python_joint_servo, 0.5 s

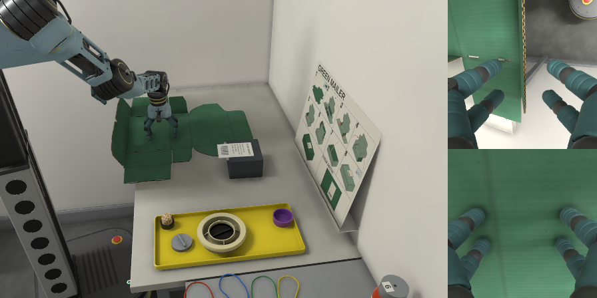R joints 32 -10 -68 45 28 -69 -109, 386 54 797, 0 0 -100, -96 28 0, 75, tips 18 -45 131, 19 46 131, -19 46 131, -19 -46 131. L joints -49 7 9 129 25 -62 -27, 252 249 892, 34 -20 -92, -87 29 -39, 44, tips 19 32 130, 19 -28 130, -19 -28 130, -19 31 130. Torso joints 880. Base. Camera 106 -1173 1615, 32 74 -59, 91 -41 -1
right.servo_j([0.557, -0.174, -1.184, 0.779, 0.485, -1.203, -1.899])
right.gripper.move(0.075)
right.move_thumb(0.018, -0.045, 0.131)
right.move_index(0.019, 0.046, 0.131)
right.move_middle(-0.019, 0.046, 0.131)
right.move_ring(-0.019, -0.046, 0.131)
left.servo_j([-0.860, 0.117, 0.159, 2.258, 0.444, -1.077, -0.468])
left.gripper.move(0.044)
left.move_thumb(0.019, 0.032, 0.130)
left.move_index(0.019, -0.028, 0.130)
left.move_middle(-0.019, -0.028, 0.130)
left.move_ring(-0.019, 0.031, 0.130)
torso.move(0.880)
base.move(0.000, 0.000, 0.000)

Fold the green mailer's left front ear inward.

right.servo_j([0.553, -0.181, -1.186, 0.747, 0.485, -1.179, -1.908])
right.move_thumb(0.018, -0.044, 0.131)
right.move_index(0.019, 0.047, 0.131)
right.move_middle(-0.019, 0.047, 0.131)
right.move_ring(-0.019, -0.044, 0.132)
left.servo_j([-0.680, 0.426, 0.353, 1.861, 0.973, -1.266, -0.770])
left.gripper.move(0.052)
left.move_thumb(0.019, 0.033, 0.130)
left.move_index(0.019, -0.034, 0.131)
left.move_middle(-0.019, -0.034, 0.131)
left.move_ring(-0.019, 0.034, 0.131)
torso.move(0.878)
